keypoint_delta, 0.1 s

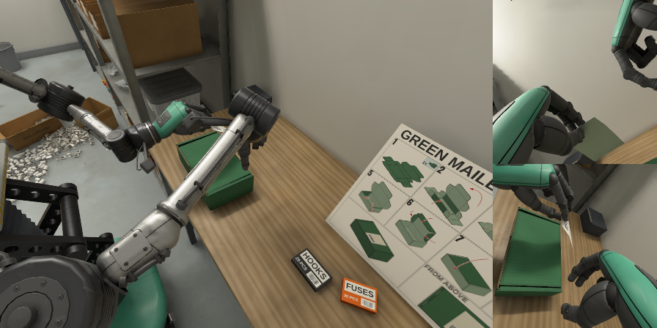R -1 419 429, 3 100 -1, -5 2 100, 34, tips 15 23 125, 24 71 126, 6 71 125, -10 40 66, -21 39 60. L -100 413 558, 73 50 46, -43 87 -26, 0, tips 15 -39 123, 23 -51 125, 6 -50 125, -10 -42 56, -22 -42 51. Base. Camera 1394, 1 72 70, 100 -1 0

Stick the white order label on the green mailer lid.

R500500500500501496499501505t500499500i500500500m500500500r500500500l500500500 L496502457500500498500500498t501492497i499505498m500504498r500501501l500500500 B500500500
